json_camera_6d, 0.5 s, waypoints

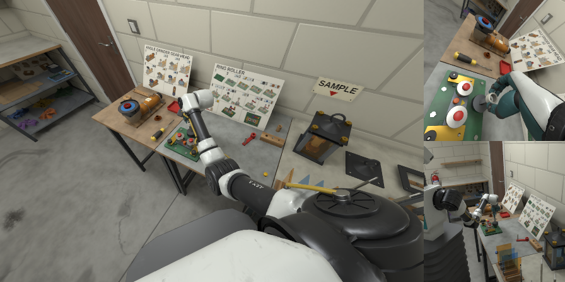R -116 -100 793, -1 61 79, -67 -59 45, 19, tips 15 28 124, 24 62 125, 6 62 125, -10 42 56, -22 42 51. Base. Head -22 52. Camera 701, 0 -61 -79
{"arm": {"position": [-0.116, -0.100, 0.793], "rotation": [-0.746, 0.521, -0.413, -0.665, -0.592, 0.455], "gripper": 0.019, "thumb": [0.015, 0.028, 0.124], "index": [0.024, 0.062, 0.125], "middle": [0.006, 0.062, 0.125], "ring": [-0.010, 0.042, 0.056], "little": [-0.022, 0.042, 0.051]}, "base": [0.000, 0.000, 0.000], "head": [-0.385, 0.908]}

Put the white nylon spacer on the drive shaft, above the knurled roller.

{"arm": {"position": [-0.116, -0.091, 0.804], "rotation": [-0.747, 0.525, -0.407, -0.665, -0.589, 0.460], "gripper": 0.004, "thumb": [0.017, 0.044, 0.120], "index": [0.022, 0.053, 0.122], "middle": [0.006, 0.054, 0.122], "ring": [-0.011, 0.042, 0.056], "little": [-0.021, 0.042, 0.051]}, "base": [0.000, 0.000, 0.000], "head": [-0.385, 0.908]}
